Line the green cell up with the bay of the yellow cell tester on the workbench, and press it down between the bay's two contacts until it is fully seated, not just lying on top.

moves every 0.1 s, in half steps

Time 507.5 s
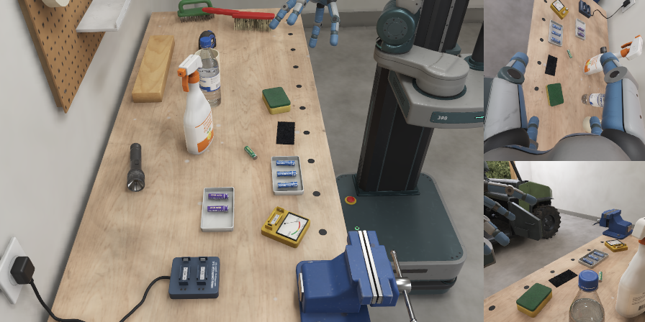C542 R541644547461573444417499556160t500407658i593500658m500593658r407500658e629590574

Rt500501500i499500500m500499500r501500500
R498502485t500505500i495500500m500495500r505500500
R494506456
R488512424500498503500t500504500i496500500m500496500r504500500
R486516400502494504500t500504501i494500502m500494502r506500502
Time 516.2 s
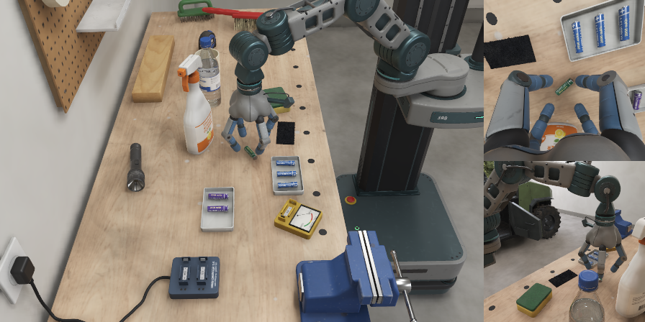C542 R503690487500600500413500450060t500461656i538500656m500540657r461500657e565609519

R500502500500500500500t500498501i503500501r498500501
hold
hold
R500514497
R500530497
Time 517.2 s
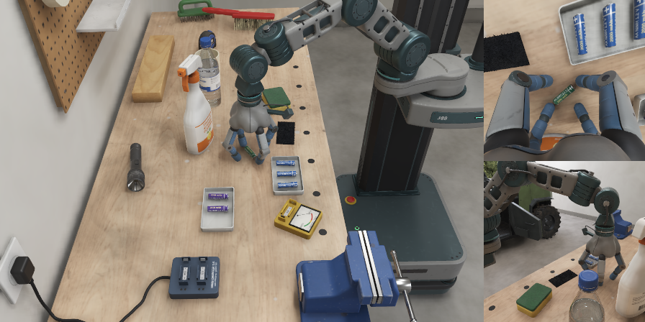C542 R503699487500600500413500450063t500459657i541500657m500541658r459500658e564612518

R500502500
Rr499500500
Rm500501500
Rt500505500i495500500m500495500r505500500
hold
Rt500505500i495500500m500495500
Rt500505500i495500500m500495500r505500500
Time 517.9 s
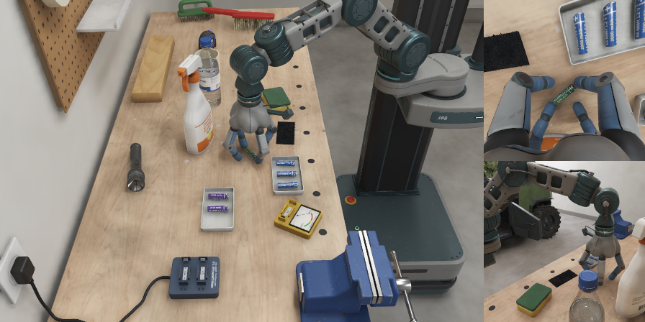C542 R503699487500600500413500450055t500463657i537500657m500537658r463500657e564611518

Rt500505500i495500500m500495500r505500500
Rt500505500i495500500m500495500r505500500
Rt500505500i495500500m500495500r505500500
Rt500505500i500500499m500495500r501500500
Rt500505500i501500500m500495500
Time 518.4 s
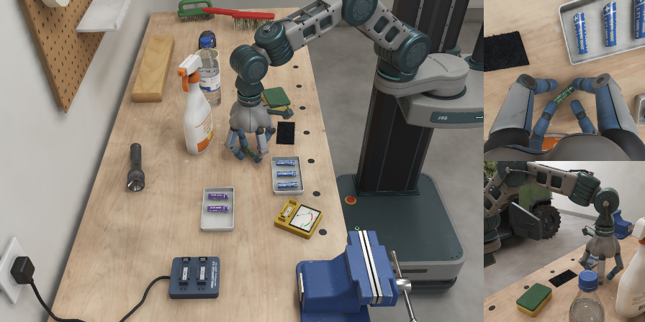C542 R503698487500600500413500450040t500471657i533500658m500530658r466500658e564611518

Rt500505500m500495500r500500499
Rt500505500m500495500
Rt500505500m500495500
Rt500505500m500495500
Rt500505500m500495500
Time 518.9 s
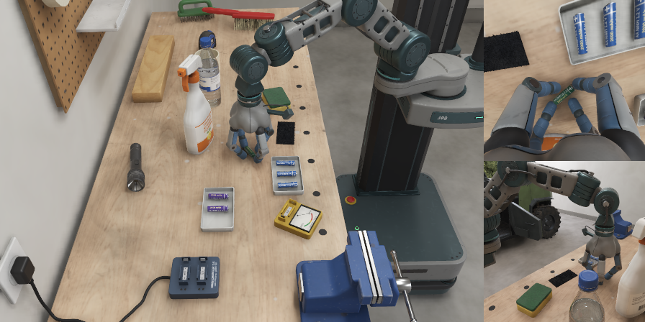C542 R503698487500600500413500450025t500479657i533500658m500523658r465500657e564611518

Rt500505500m500495500
Rt500505500m500495500
Rt500505500m500495500
Rt500505500m500495500
Rt500505500m500495500
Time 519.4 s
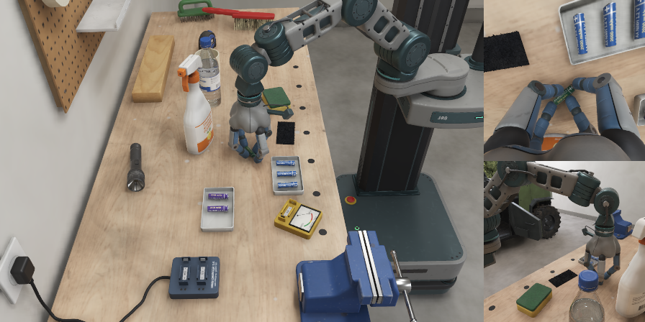C542 R503698487500600500413500450011t500486658i534500658m500516658r465500657e564611518

Rt500501500i499500500m500499500
Rt500504497i491500497m500492496r508500498
Rt500509494i484500494m500486491r515500495
R501500499t500512493i481500492m500481489r519500493
R501486499i482500493
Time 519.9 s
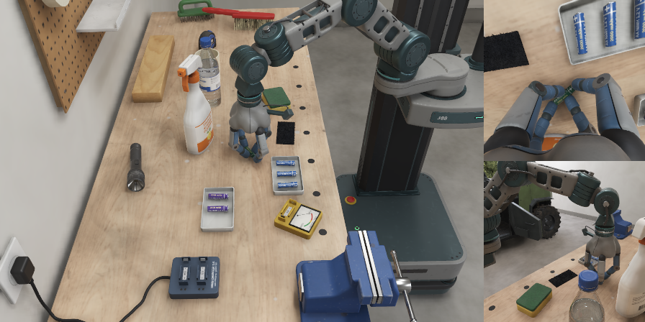C542 R503699487500600500413500450007t500488657i532500657m500514657r467500657e564611518

R503468494499498504500m500483490
R510440480494488527500
R521422462488474551500e598418530
R529428453489458566500
R525448455493446570500
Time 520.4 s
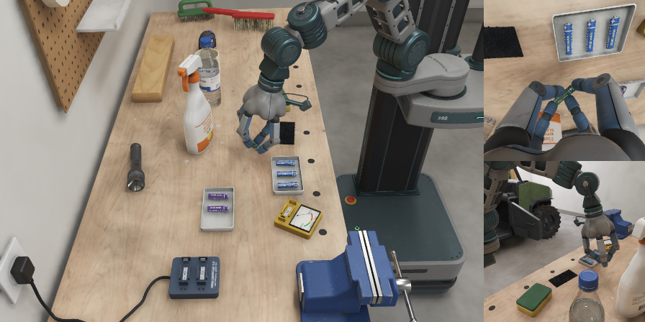C542 R505684479469595490429470437007t500488657i531500657m500514657r467500657e581597523

R523466451502440569500
R526476448510438569500
R527482444518438566500
R526486439525436561500
R527490435536434552500
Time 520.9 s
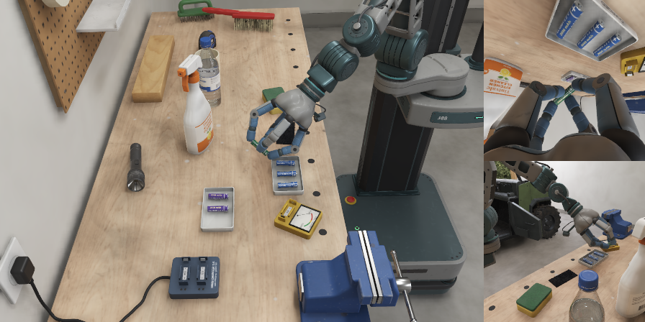C542 R511676464431565468500456410007t500488657i531500657m500514657r467500657e596592526

R527496432547434540500
R524500430556434522500
R522502431562436503500
R521506435564438486500
R520512437563440473500
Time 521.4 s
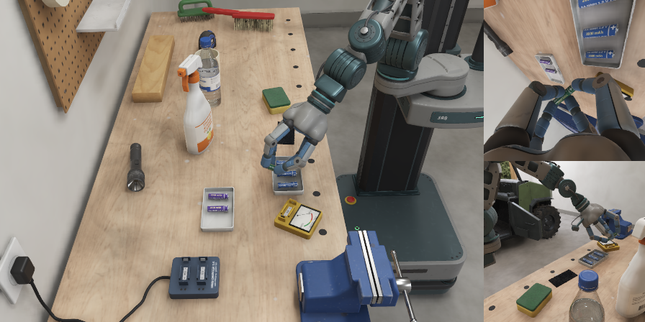C542 R517677446445575463559505420007t500488657i531500657m500514657r467500657e593594519

R516518441558448463500
R510522447552458458500
R509524457541470459500e446574393
R506528470530484465500e456578406
R505528477524494471500e461590415
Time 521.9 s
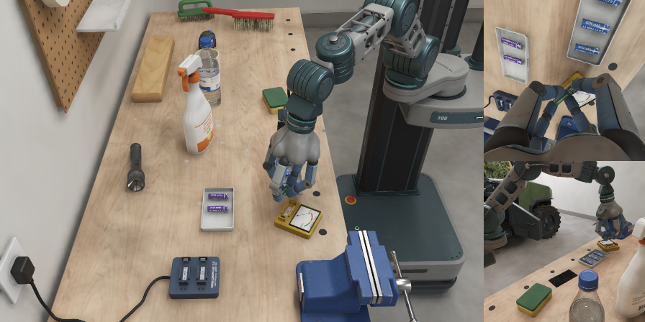C542 R522683434486598488586506449007t500488657i531500657m500514657r467500657e580611494

R503528481520498475500e463600428
R504532487513498482500
R503530494509500490500
hold
hold
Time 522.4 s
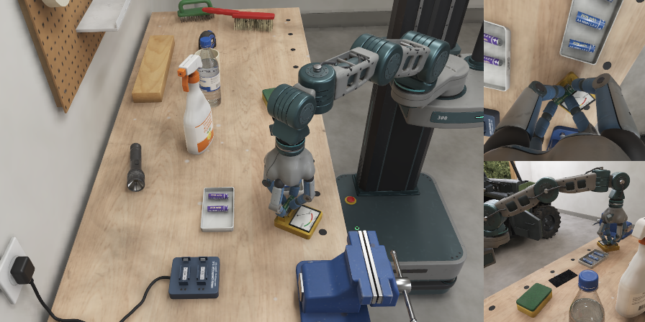C542 R523690432500600500587500451007t500488657i531500657m500514657r467500657e573631482

R500500500
hold
hold
R501500499
R501504499t500510495m499483491r518500493
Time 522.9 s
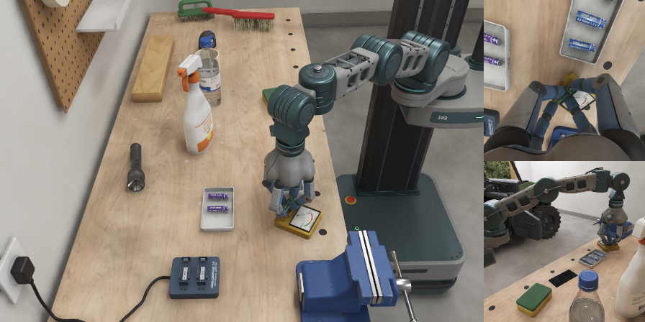C542 R523690431500600500587500450007t500488657i531500657m500514657r467500657e573630482

Rm499483491
R500504500m499483491
R500502500m499483491
R499502499m499483491
Rm499483490
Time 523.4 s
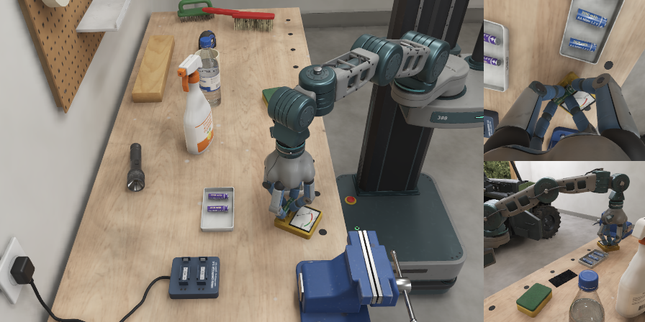C542 R523691431500600500587500450007t500488657i531500657m500514657r467500657e573631482

Rm499483490
Rm498483490
Rm498483490
Rt500509495i504500499r496500499
Ri503500499r497500499
Ri503500499r497500499
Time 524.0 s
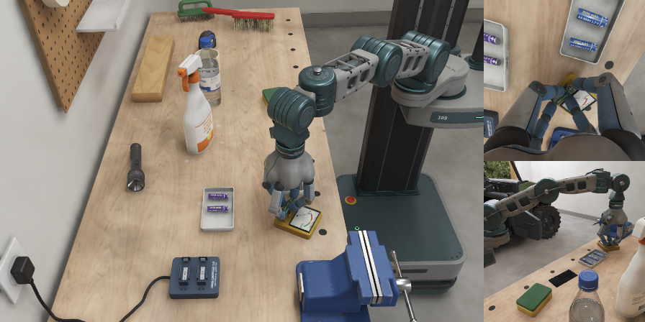C542 R523691431500600500587500450007t500487657i534500656m500513657r465500656e573631482

Ri504500500r496500500
Ri506500501r494500501
Ri506500501r494500501
Ri506500501r494500501
hold
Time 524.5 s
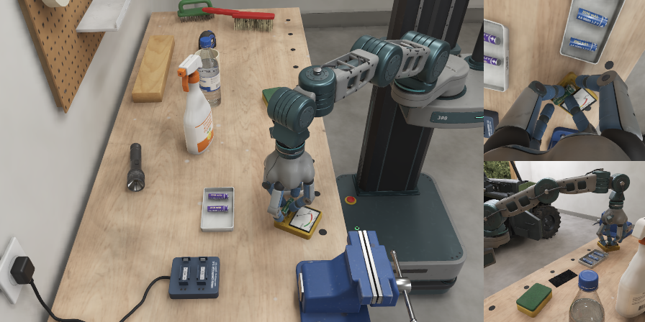C542 R523691431500600500587500450007t500487657i541500657m500513657r458500657e573631482

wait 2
Rt500505498i502500500m500491496r498500500
R500498500t500499500i499500500m500499500r501500500
Rt500498500i501500500m500502500r499500500
Rt500496500i503500500m500504500r497500500
Rt500484499i510500500m500517499r490500500
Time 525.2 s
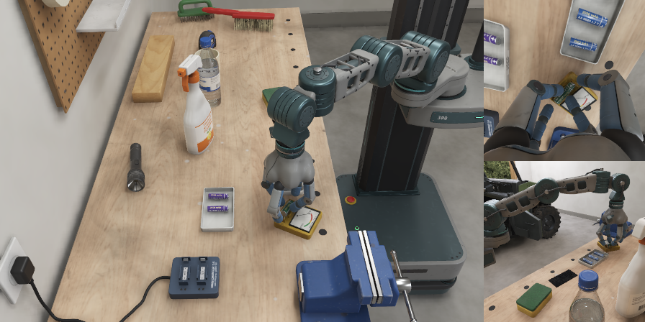C542 R523691431500600500587500450014t500483657i545500657m500517657r454500657e573631482

Rt500473500i521500500m500532500r478500500
Rt500473500i518500500m500529500r482500500
Rt500481501i509500500r491500500
Rt500491500i499500500r502500500
Ri493500500r507500500
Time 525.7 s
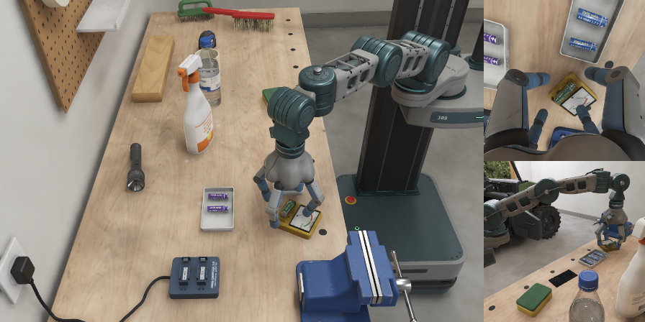C542 R523691431500600500587500450077t500452657i560500658m500548657r439500657e573631482

Rt500499500i491500500r509500500
Ri490500500r509500500
Ri492500500r509500500
hold
R500496500
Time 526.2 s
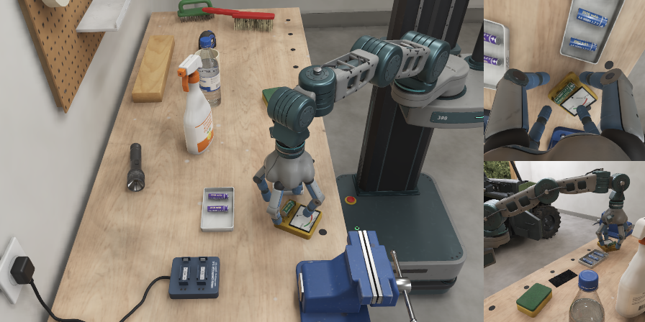C542 R523691431500600500587500450078t500452658i549500658m500548657r450500658e573631482

R501492501
R506486508
R511478518
R517478529
R524486539
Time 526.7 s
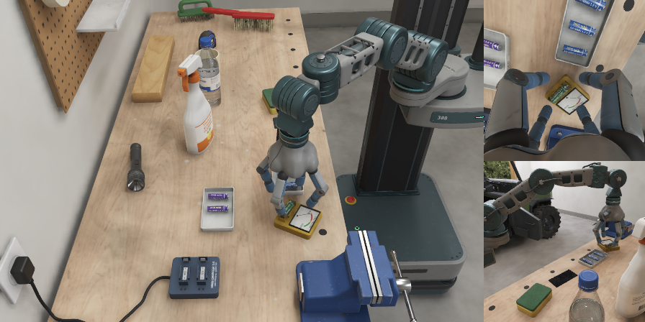C542 R525687436500600500587500450078t500452658i549500658m500548657r451500658e576622486

R524498536
R517506526
R509512514
R503514506
R501512501
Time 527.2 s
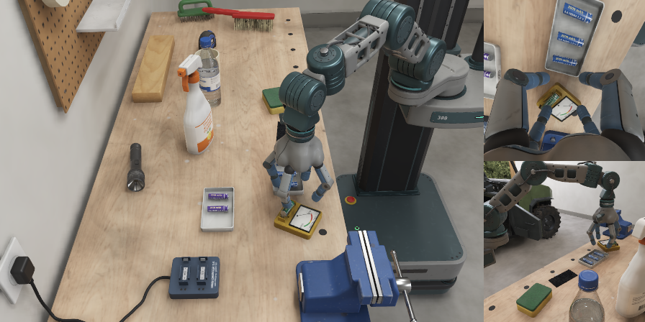C542 R529689440500600500587500450078t500452658i549500658m500548657r452500657e579613491

R500512500
R500516500
R500518500
hold
R501506501
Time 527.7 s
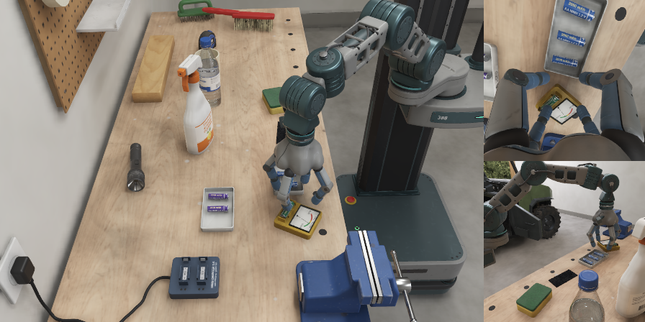C542 R528691440500600499587500450078t500452658i549500658m500548657r452500657e579614491

hold
Rr499500501
hold
R500504500t500497500i503500500m500503500r495500501
R501488501r494500501
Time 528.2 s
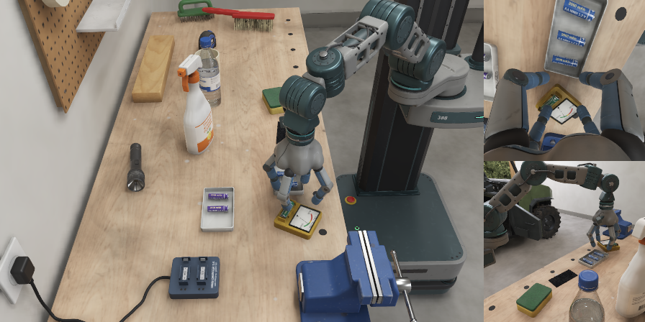C542 R528691440499600499587500450079t500451658i549500658m500549657r452500657e579614491

R503466500497500503500m500503500r493500501
R506438503484500521500r497500500e538440548
R512424508469500540500r500500499
R515426516458500551500r502500499
R519438515453500557500e593424618
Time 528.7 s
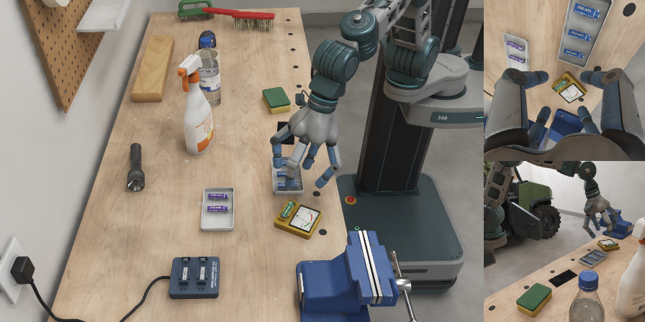C542 R530674441470592475585514448084t500449657i551500658m500551657r448500657e592597507

R521448516453502557500r501500500
R521450522454502556500
R525454520464500545500
R526458519476498532500
R516474512487500518500
